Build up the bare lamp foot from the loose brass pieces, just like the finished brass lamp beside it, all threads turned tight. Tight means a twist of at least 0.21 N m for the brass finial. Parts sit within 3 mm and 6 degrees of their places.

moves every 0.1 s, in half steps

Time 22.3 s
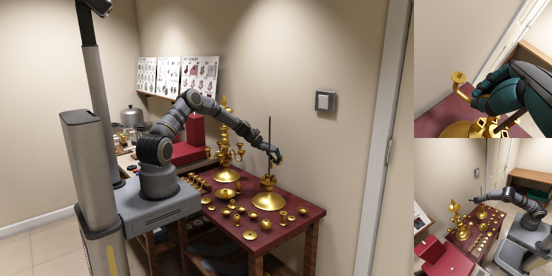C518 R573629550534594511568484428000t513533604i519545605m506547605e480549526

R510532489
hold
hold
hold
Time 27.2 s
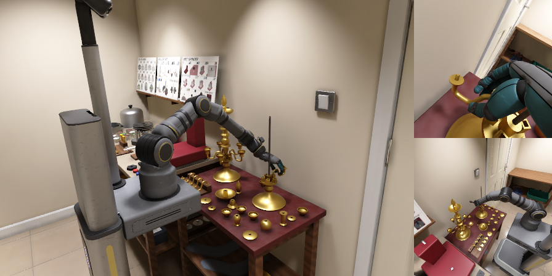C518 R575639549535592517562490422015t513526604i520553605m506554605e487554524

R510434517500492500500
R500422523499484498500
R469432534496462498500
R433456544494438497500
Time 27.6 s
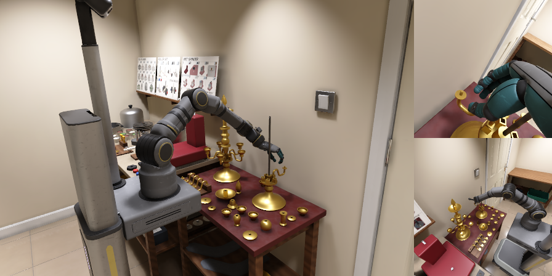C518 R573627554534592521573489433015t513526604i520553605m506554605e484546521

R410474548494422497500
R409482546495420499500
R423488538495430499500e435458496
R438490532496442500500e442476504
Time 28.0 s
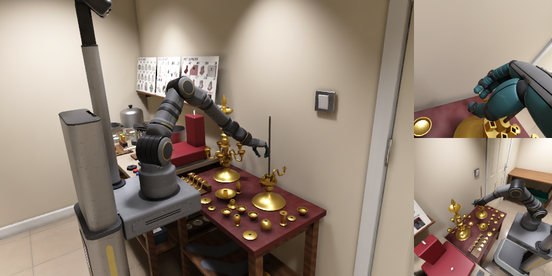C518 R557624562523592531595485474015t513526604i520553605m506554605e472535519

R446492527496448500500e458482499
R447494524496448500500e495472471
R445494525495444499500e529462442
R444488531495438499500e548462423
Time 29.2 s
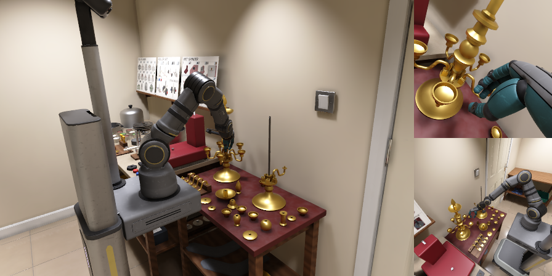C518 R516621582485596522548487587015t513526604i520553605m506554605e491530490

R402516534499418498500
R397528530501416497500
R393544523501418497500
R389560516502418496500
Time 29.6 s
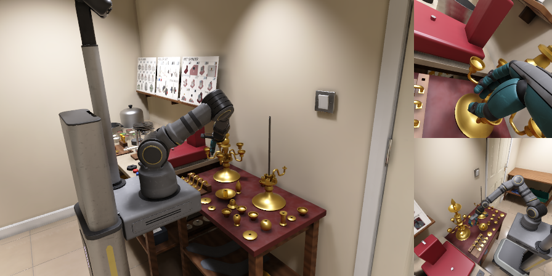C518 R497627586479597512499488599015t513526604i520553605m506554605e505545486

R387576505502422496500
R390586497502426496500
R402592490501434497500
R416590491501444497500
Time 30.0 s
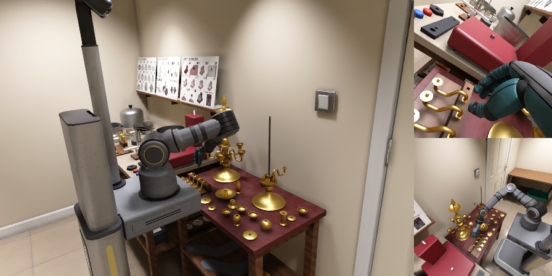C518 R478643586478598502455488589015t513526604i520553605m506554605e512564492

R445578493501464497500
R472560496501480497500
R491532496
R499514498
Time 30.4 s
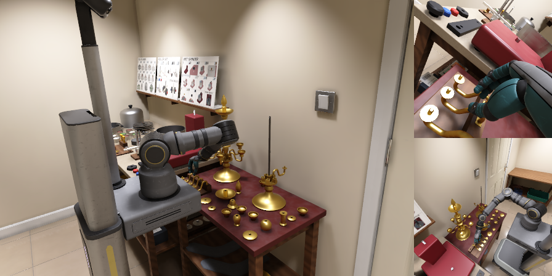C518 R472653585479598500444488582015t513526604i520553605m506554605e512574497

hold
hold
hold
R502510499
R502524499
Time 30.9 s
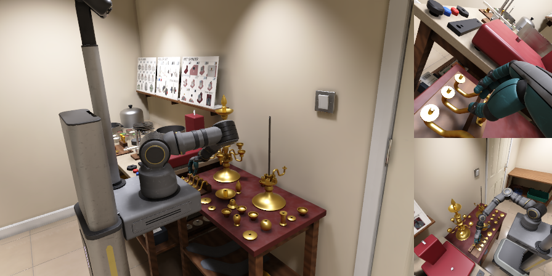C518 R472653585479598500444488582015t513526604i520553605m506554605e512574497

R502540499
R502546499
R501544497
R501534497
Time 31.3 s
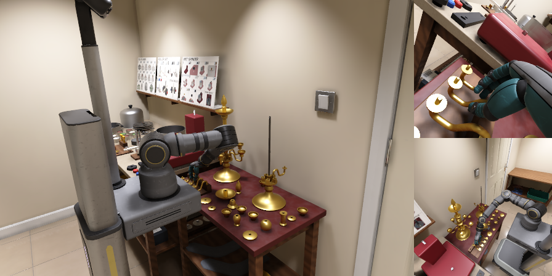C518 R472661585479598500444488582015t513526604i520553605m506554605e511580498

R500520500
R500508500
hold
hold
Rt500502500i500498500m500497500
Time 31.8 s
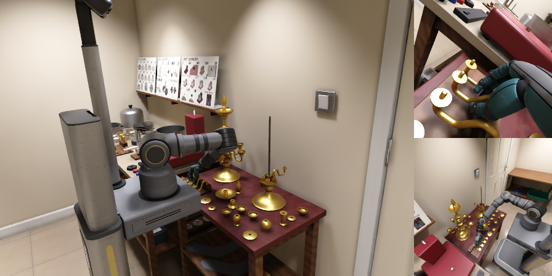C518 R472664585479598500444488582015t513526604i520553605m506554605e511581499

Rt500505500i500496500m500495500
Rm500495500
Rt500504500i500496500m500496500
Rt500502499i500499500m499498499
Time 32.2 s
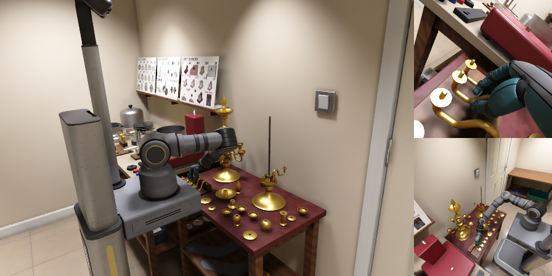C518 R472664585479598500444488582006t513530604i520549605m506549606e511581499

Rt500506498i500497499m499496498
Rt500507498i500497499
Rt500503499i500499499m500498499
hold
Rt500502499m500497499
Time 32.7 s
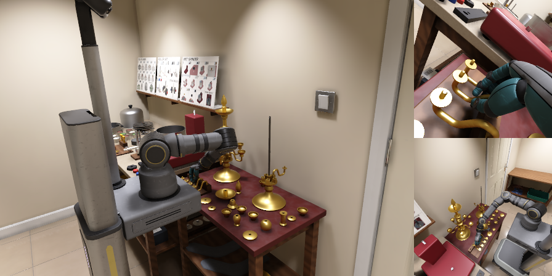C518 R472664585479598500444488582003t513532604i520547604m505548605e511581499

Rt500503499i500499500
Rt500504499
hold
R501490497
R501480497t500504499
R501470497m500497499
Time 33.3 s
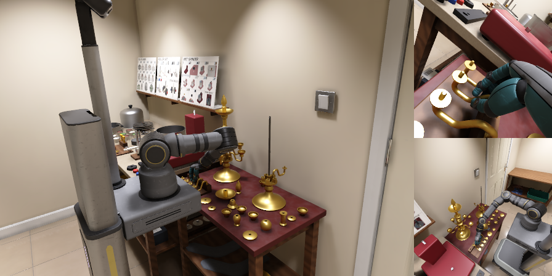C518 R472662585479598500444488582002t513533604i520547604m505548605e511580499

R499468498501500502500t500505499i499499500
R500476500m500496499
R502486499t500505498i500498499m500496498
Rt500506498i500497499m500495498
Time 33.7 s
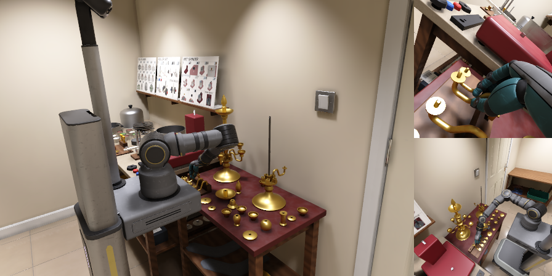C518 R472658585479598500444488582001t513533604i519547605m505547605e512578498

Rt500507497
hold
R500496500t500508497i499497499
R500480500m499495497
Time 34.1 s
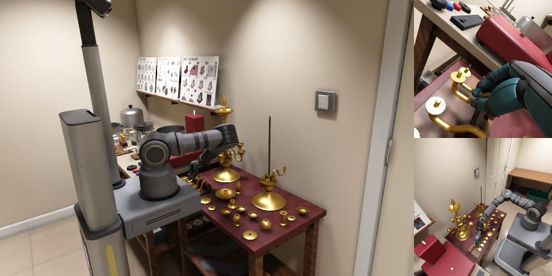C518 R472658585479598500444488582000t514533603i520546604m506547605e512578497

R502460496500502500500
R519438484501514502500
R542428469500528504500
R572436449500550507500
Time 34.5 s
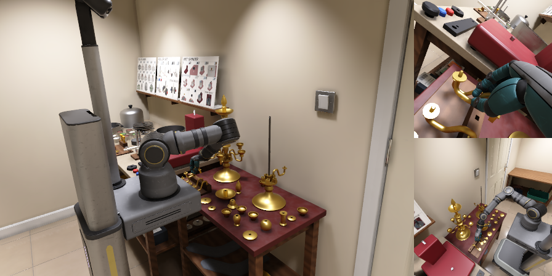C518 R475649583478597502451487586000t514534603i519545604m505546604e513570492

R595454433501566509500
R610468427502576511500
R615470428502578511500
R618470433502578511500
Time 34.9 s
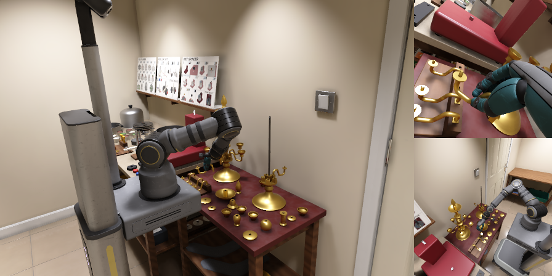C518 R493641571476596513493484599000t514534603i519545604m505546604e511557474

R622472438502580511500
R626472445503580510500
R630472452503578510500
R634470459505578509500t499507498m500496499
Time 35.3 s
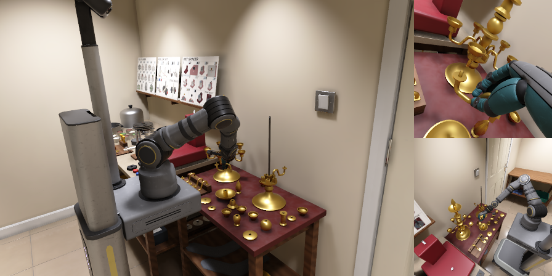C518 R515636561479594527542484589000t514534603i519545604m505546604e505546465

R636470467507578508500
R635470474506576506500
R635472481507574505500
R631478486506570503500
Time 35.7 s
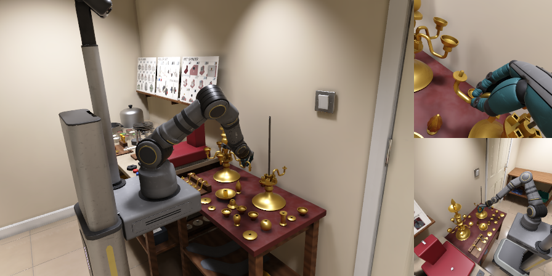C518 R540631555490592538579484559000t513534604i519545604m505547605e501539470

R618486489506562503500
R584506493504544502500
R545524497501524502500
R516526500500510500500t498507497m500495497
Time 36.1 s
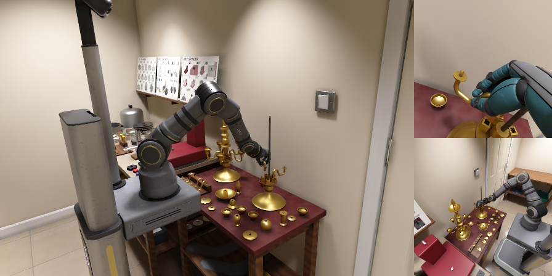C518 R557632553500591542593485532000t514534604i519545604m505547605e501538479

hold
hold
hold
hold
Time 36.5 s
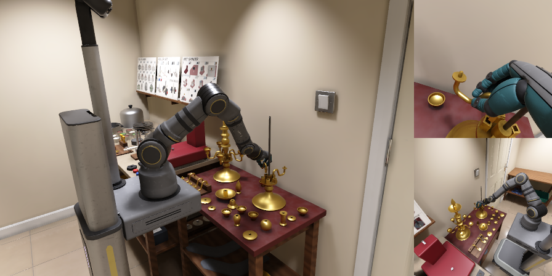C518 R558633554501591542594484531000t513534604i519545604m505546605e502539480

hold
hold
R498500501
hold
hold
R500498500
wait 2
R500504500502490496500
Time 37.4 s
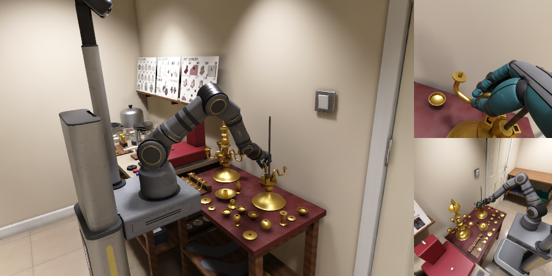C518 R557633554501591542594484531000t513534604i519545604m505546605e501539480

R500510500505482493500
R502510499505484493500
hold
R500502500
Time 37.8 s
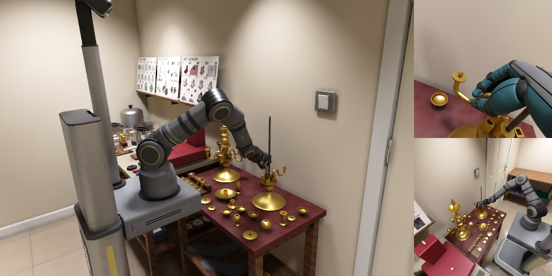C518 R558635554501590544590480538000t513534604i519545604m505546605e505543475

hold
R500508500
R500512500
hold
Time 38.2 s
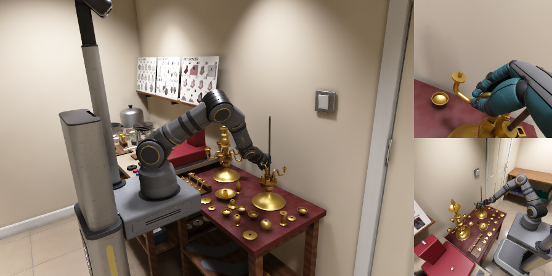C518 R557636554501590544590480538000t513534604i519545604m505546605e505544475

hold
hold
R501506497
R501514497
